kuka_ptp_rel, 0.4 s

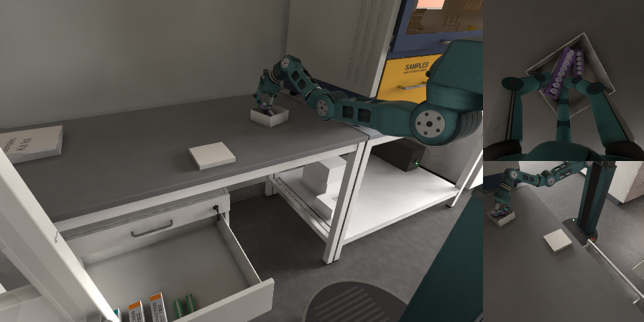R joints -2 72 46 22 -69 132, 791 44 923, 34 -12 -93, -68 -71 -16, 13, tips 0 -30 152, 8 4 152, -5 3 151. Torso joints 476. Camera -228 656 1338, 77 -36 -52, -43 -90 0

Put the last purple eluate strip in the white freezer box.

PTP_REL {A1 -0.16, A2 -3.00, A3 0.03, A4 -0.03, A5 2.83, A6 -1.14}
GRIP(0.0)
SET_thumb({thumb_x 0.0, thumb_y -1.0, thumb_z 0.6})
SET_index({index_x 1.1, index_y 0.5, index_z 0.5})
SET_middle({middle_x -1.1, middle_y 0.6, middle_z 0.5})
